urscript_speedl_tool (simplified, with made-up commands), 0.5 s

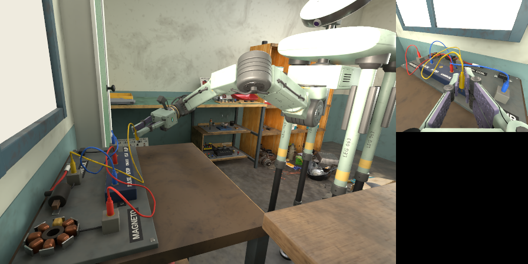R -191 201 677, -58 27 -77, -80 0 60, 10. Base. Camera 310, 1 27 96, 100 -5 0

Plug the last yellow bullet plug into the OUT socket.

speedl(in_tool([0.000, 0.017, 0.125, -0.03, 0.30, 0.00]), a=5)
rq_move(255)
set_base([0.000, 0.000, 0.000])
